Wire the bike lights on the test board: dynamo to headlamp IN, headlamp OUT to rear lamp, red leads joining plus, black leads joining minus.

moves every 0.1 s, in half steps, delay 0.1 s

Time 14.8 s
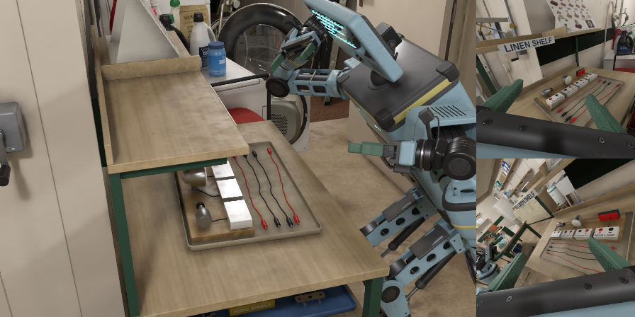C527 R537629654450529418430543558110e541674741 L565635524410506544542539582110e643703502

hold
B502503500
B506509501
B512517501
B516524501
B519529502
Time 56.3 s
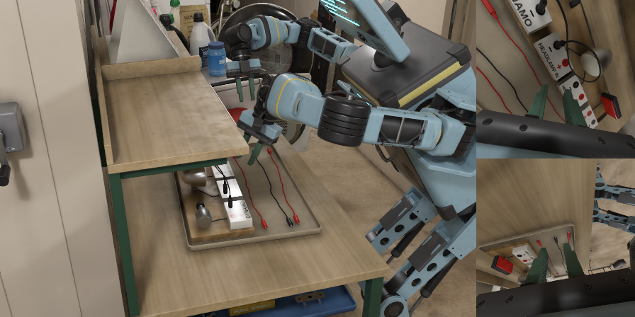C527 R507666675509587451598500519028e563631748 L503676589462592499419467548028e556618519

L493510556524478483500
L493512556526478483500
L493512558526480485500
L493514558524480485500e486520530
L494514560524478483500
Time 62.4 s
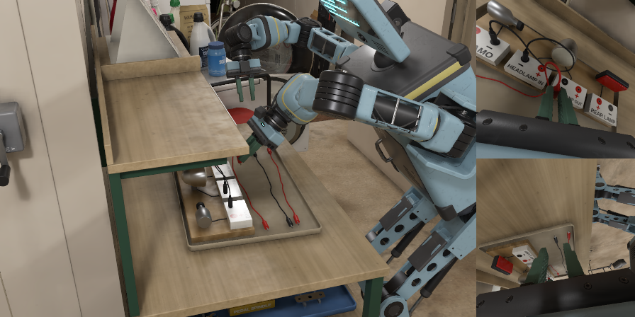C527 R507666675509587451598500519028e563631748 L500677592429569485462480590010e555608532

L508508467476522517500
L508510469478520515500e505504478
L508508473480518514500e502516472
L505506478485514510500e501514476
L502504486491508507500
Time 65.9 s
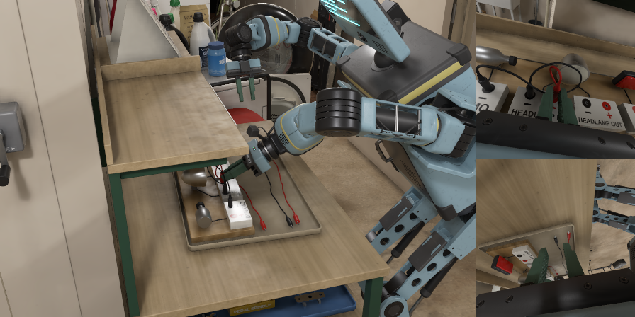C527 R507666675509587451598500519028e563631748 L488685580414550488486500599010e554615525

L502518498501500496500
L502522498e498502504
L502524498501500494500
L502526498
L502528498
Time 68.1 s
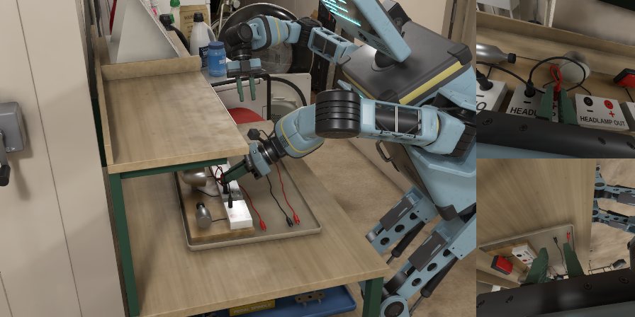C527 R507666676509587451598501519028e564631748 L488687580413549488486500599010e553617525

L502536498502500488500
hold
L500528498502500488500
L500522498501500492500
L500514498
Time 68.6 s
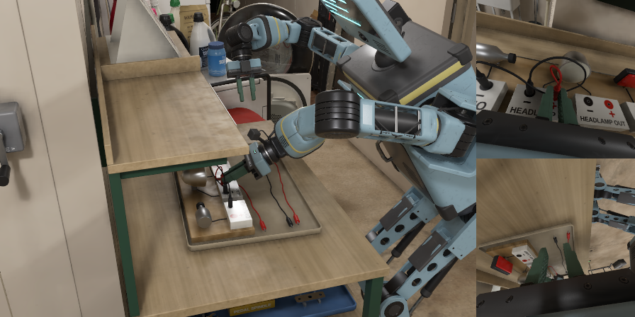C527 R507666676509587451598501519028e563631748 L488687580413548488486500599010e553617525

L500506498499500494500
hold
L500506498500500498500
hold
hold
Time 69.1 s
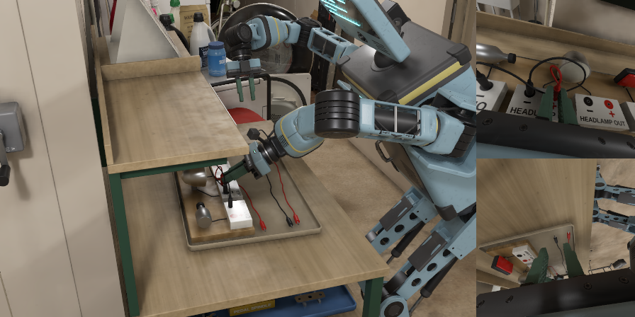C527 R507666676509587451598500519028e563631748 L488687580414549488486500599010e553617525

L500502498
L500500498
L500498498
hold
hold
L500498498500500500518
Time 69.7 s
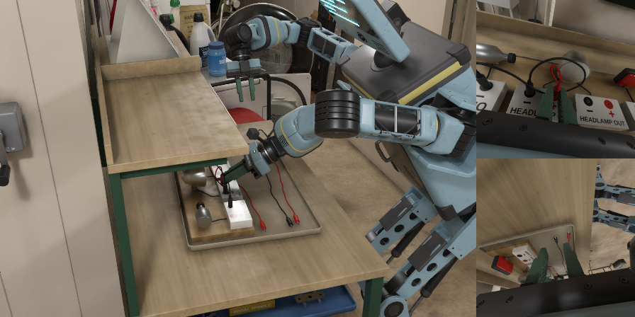C527 R507666676509587451598500519028e563631748 L488687580414550488486500599010e554616525

hold
hold
hold
L506496501500498498500
L514488502502496496500
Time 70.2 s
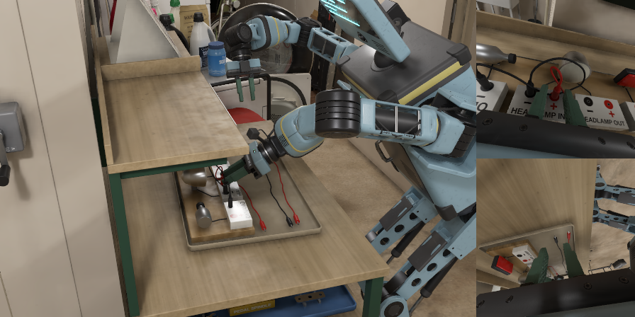C527 R507666675509587451598500519028e564631748 L488686580414550488486500599028e554616525

L530474502507492495500
L548458500513488492500
L557454493518484486500e527458477
L555462483522480483500e528468467
L544474471524478483500e530480457
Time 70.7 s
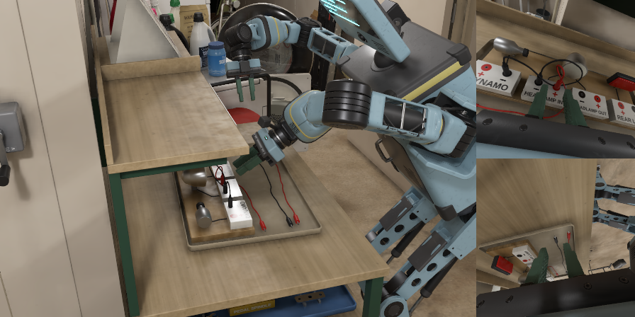C527 R507666675509587451598500519028e563631748 L499677579420558486476490597028e558610522

L535484462525478481500e530492451
R501502492 L532490458525478481500
R501500480 L528492455525478481500
R501500458 L526496455524478483500
R501500432 L524498455524478483500
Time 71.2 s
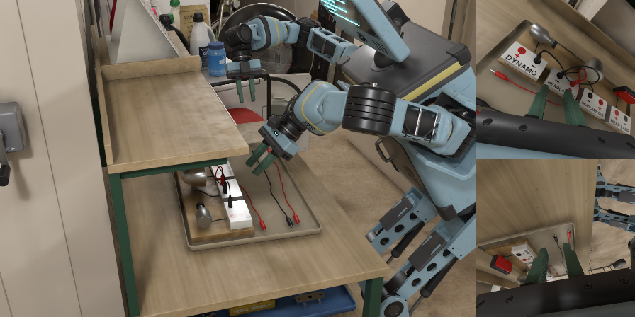C527 R507666673509586451598500519028e563630747 L508673569434574486454475585028e566608508

R501500411 L524498455525478481500
R503500400e449472457 L524496455525478481500
R504500394e446468449 L524496455524478483500
R504500392e445470442 L524496457522478483500
R504502394 L524496457523478481500
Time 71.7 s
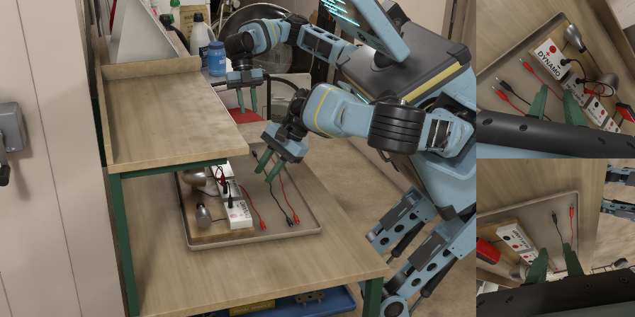C527 R508666647510586451598500519028e551624737 L515673556450586493433466566028e577611494

R502500393 L524494457525478481500
R502500393500502500500e449474425 L524496457524478483500
R504498394e454472419 L524494457524478483500
R504498392500500502500e456476416 L524494457525478481500e547514468
R502500393e459484410 L524494457525478481500
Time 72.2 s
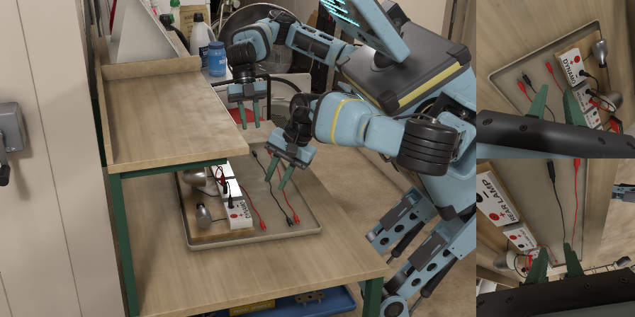C527 R509666617510586451598500519028e536617718 L522671545465594505416466542028e589616483

R502500393e465486409 L523494459524478483500
R502502393e470488403 L524494457524478483500
R504500392e476490402 L524492457524478483500
R504502392e481494397 L523492459525478481500
R504510394500502502500e487498397 L523492459525478481500
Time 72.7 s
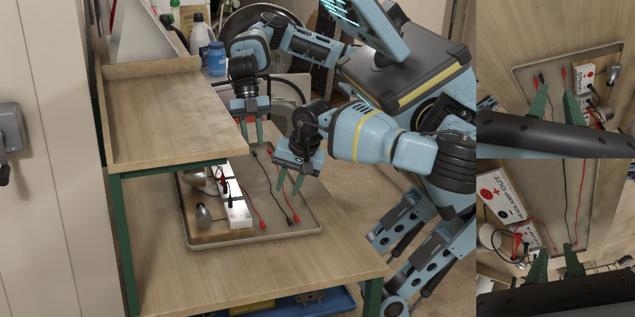C527 R511666588510586451598500519028e527614692 L528669533478595521405474516028e601621476

R505518396e491508400 L523492459524478483500
R507532400e494518402 L523492459522480483500
R508544404e498526405 L521492458523478481500
R509554414e501532411 L519492460525478481500
R509560427e504536424 L519492462522480485500
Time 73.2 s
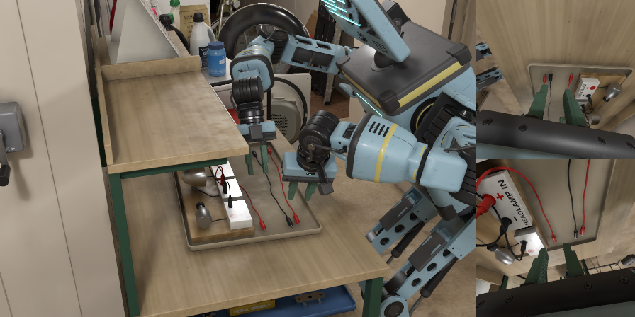C527 R513674560510586451598500519028e526617665 L535667522488591539401490492028e611627472

R509554443 L516492470518486488500
R507538465 L510494481511490491500
R502522482 L505498491507494495500
L502500496
hold
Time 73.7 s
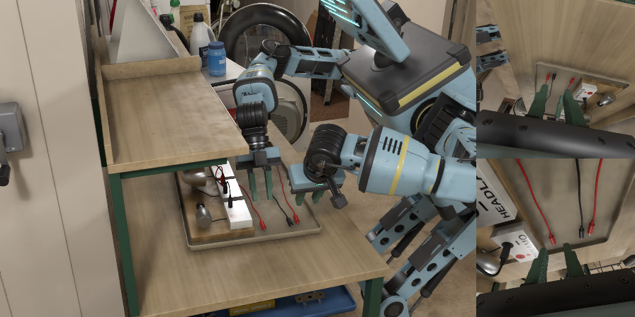C527 R515685549510586450598500519028e527624651 L538666516490586549402500481028e617630470

hold
R499508494500498500489
R498520486
R497538473
R498548467
R500546470
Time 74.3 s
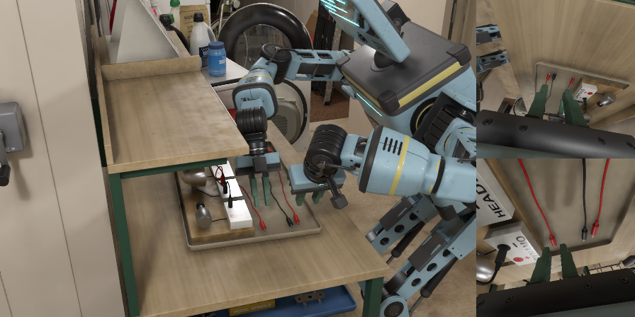C527 R514689546510586450598500519017e527628648 L538666516490586549402500481028e617630470

R501534476e510520473
R502524484
R503514490
R500510498
hold
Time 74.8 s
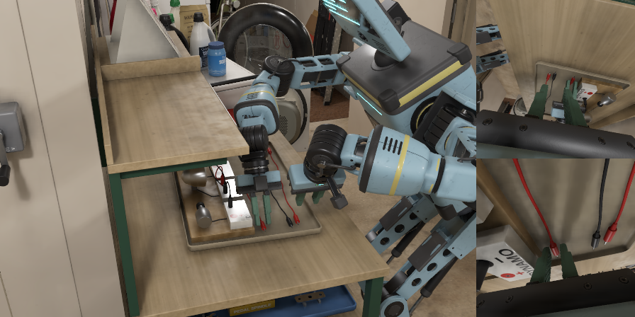C527 R515697540510586450598500519017e529634641 L538666516490586549402500481028e617630470

R500500500
R500498500500500500483
hold
R500500500
hold
